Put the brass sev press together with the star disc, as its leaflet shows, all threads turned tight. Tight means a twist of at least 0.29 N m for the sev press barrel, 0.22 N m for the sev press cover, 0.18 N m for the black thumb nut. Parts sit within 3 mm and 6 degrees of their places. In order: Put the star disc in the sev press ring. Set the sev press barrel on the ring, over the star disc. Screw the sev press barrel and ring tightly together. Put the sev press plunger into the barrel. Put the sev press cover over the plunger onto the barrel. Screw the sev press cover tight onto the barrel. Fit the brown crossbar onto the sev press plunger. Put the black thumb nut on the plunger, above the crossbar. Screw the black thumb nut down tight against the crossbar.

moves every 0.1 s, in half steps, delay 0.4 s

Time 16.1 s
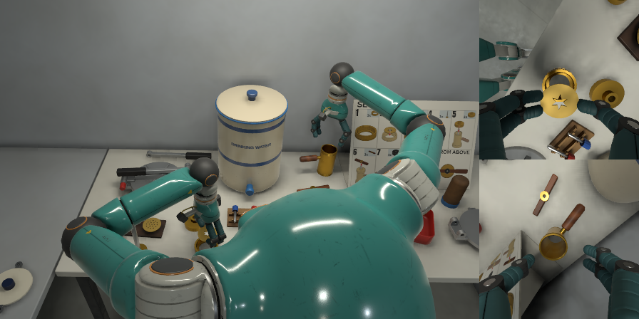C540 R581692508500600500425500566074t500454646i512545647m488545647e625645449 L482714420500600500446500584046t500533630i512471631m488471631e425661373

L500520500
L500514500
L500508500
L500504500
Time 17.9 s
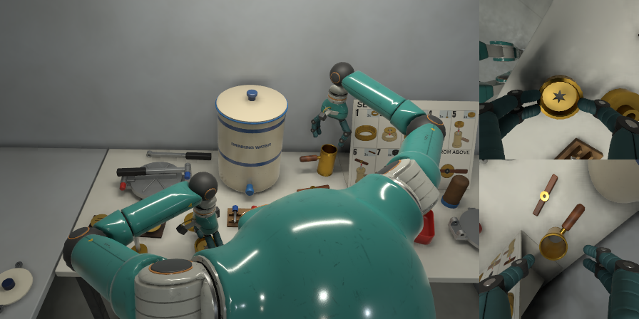C540 R581692507500600500425500566074t500454646i512545647m488545647e625645449 L481724419500600500446500584052t500535634i512466633m488466633e425666370

L499462502
L499470502t500501501
L500482500
L500492500
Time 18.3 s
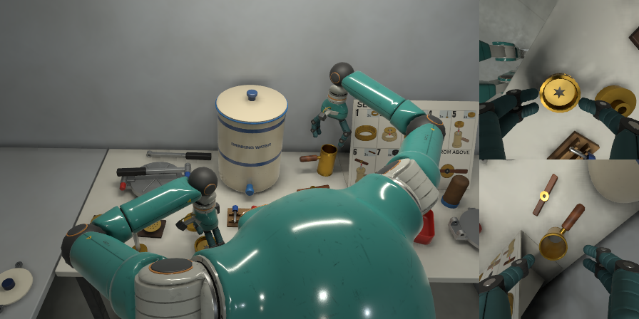C540 R581692508500600500425500566074t500454646i512545647m488545647e625645449 L481719419500600500446500584055t500536634i512463636m488464636e424663371

hold
hold
hold
hold
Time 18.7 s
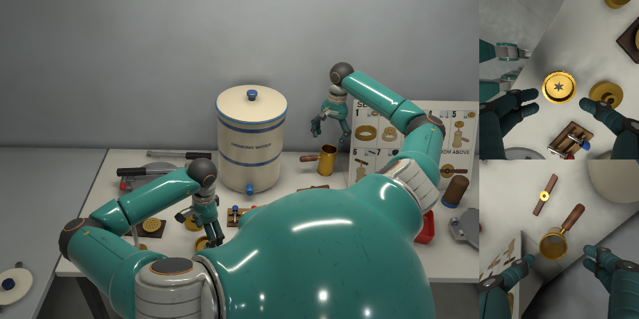C540 R581692508500600500425500566074t500454646i512545647m488545647e625645449 L481712419500600500446500584057t500537635i512463636m488464636e424660372

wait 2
Lt500502501i500499501m500499501
Lt500510507i500490507m500490507
Lt500524511i500477511m500477511
Lt500532508i500473509m500472509
Lt500523504i500477504m500477504
hold
Lt500506499i500492499m500492499
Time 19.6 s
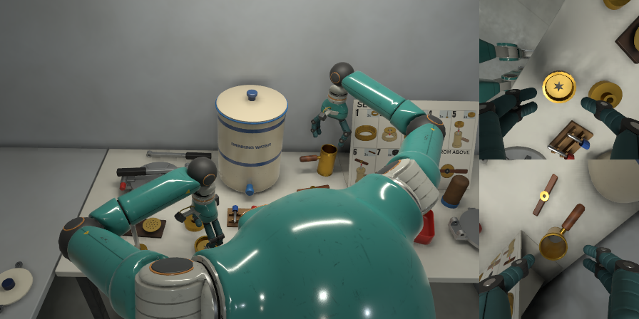C540 R581692508500600500425500566074t500454646i512545647m488545647e625645449 L481712419500600500446500584069t500543640i512457641m488457641e424660372

hold
Li500497500
Lt500502500
hold
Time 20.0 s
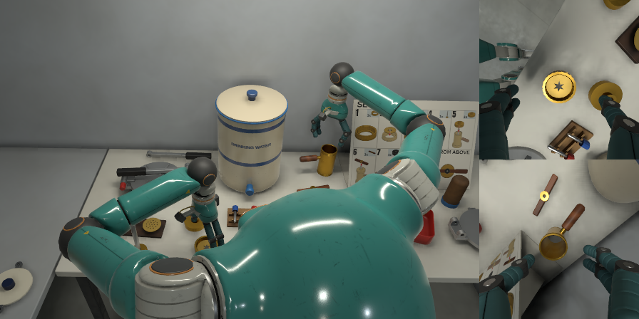C540 R581692508500600500425500566074t500454646i512545647m488545647e625645449 L481712419500600500446500584125t500571646i512430647m488430647e424660372

R503506497
R504512493
R506520490
R506526490
R504528493
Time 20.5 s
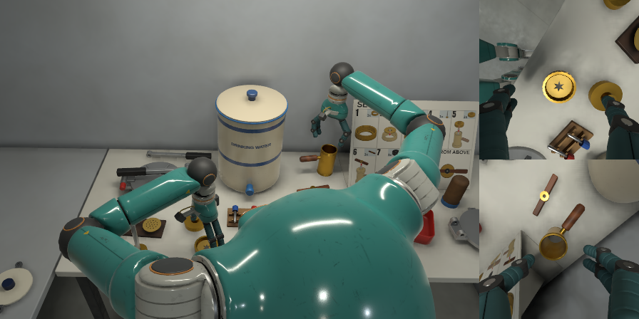C540 R581692508500600500425500566074t500454646i512545647m488545647e625645449 L481712419500600500446500584126t500575645i512426647m488427647e424660372

R501528496
R500526500
R500522500
R500516500
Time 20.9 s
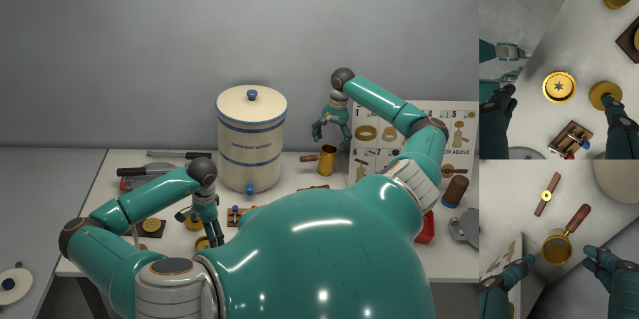C540 R582696506500600500425500566074t500454646i512545647m488545647e627646447 L481712419500600500446500584126t500575645i512426647m488427647e424660372

R500510500501500498500
hold
R500502500
hold
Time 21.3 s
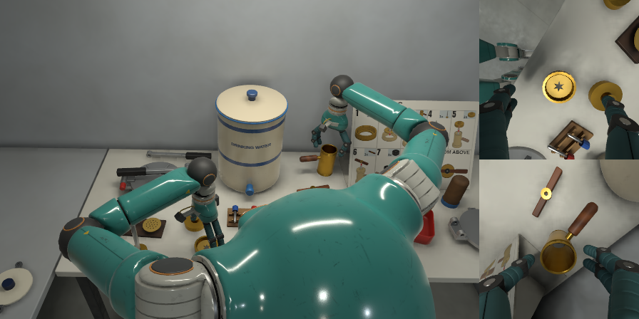C540 R582702505500600500425500566074t500454646i512545647m488545647e628649447 L481712419500600500446500584126t500575645i512426647m488427647e424660372

hold
hold
hold
hold
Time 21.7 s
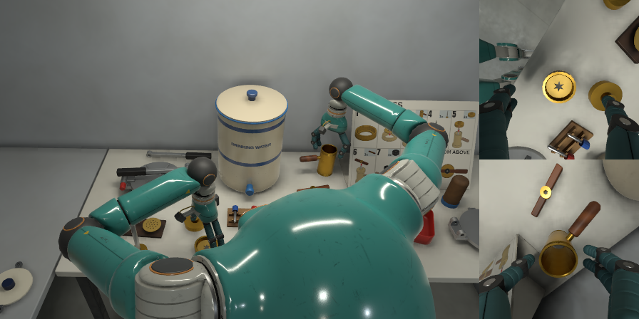C540 R582703505500600500425500566074t500454646i512545647m488545647e628649447 L481712419500600500446500584126t500575645i512426647m488427647e424660372

Rt500505500i500495500m500495500
hold
Rt500505500i500495500m500495500
Rt500505500i500495500m500495500
Rt500505500i500495500m500495500
Rt500505500i500495500m500495500
Rt500505500i500495500m500495500
Rt500505500i500495500m500495500
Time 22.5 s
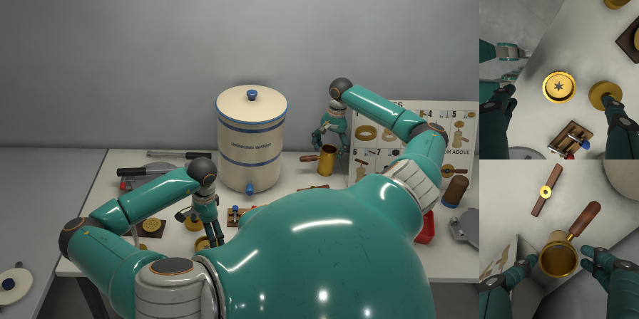C540 R582703505500600500425500566064t500459646i512540647m488540647e628649446 L481712419500600500446500584126t500575645i512426647m488427647e424660372

Rt500500499i500495500m500495500
Rt500499500i500495500m500495500
Ri500499500m500499500
Rt500515497i500491498m500491498
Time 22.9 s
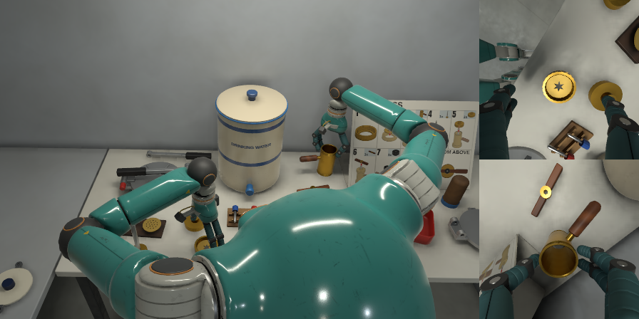C540 R582703505500600500425500566053t500464646i512534647m488534647e628649446 L481712419500600500446500584126t500575645i512426647m488427647e424660372

Rt500529492i500483495m500483495
Rt500536487i500475492m500475492
hold
Rt500534487i500474492m500474492
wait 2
R500492500 L493490499503500500500t500495500i500505500m500505500
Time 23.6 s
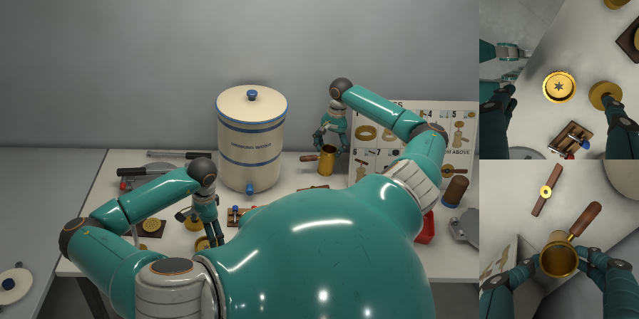C540 R582704505500600500425500566047t500467645i512531646m488531646e628649446 L481712419500600500446500584126t500575645i512426647m488427647e424660372

R500484500 L484478500506500500500t500488500i500512500m500512500
R497466497499494502500 L466462500511500502500t500488500m500512500
R491450492497486503500 L446452501517500504500t500490499i500510499m500511499
R482438481495468506500 L429442502523500504500t500493500i500510500m500511500
R471434472491446508500 L418438500529500504500t500494500i500509500m500505500
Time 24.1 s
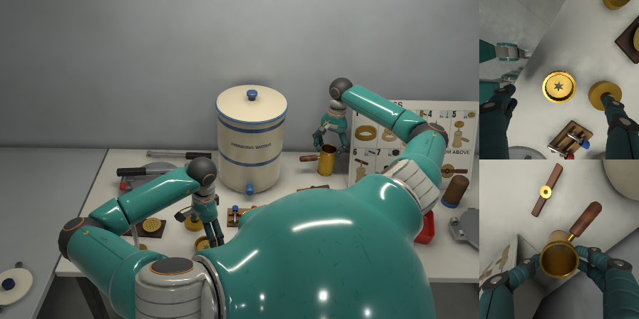C540 R582703505500600500425500566047t500467645i512531646m488531646e628649446 L481711419500600501446499584126t500574646i512427647m488428647e423660372

R456432459490426512500e495464509 L412434501530500505500t500494500i500505500m500505500
R442434447488416516500e494458510 L411434502530500505500t500499500i500500499m500501500
R433432437487412521500e488454514 L410434504530500505500i500503500m500506500
R426434430488412524500e485456514 L411438502530500505500t500501500i500502500m500501500
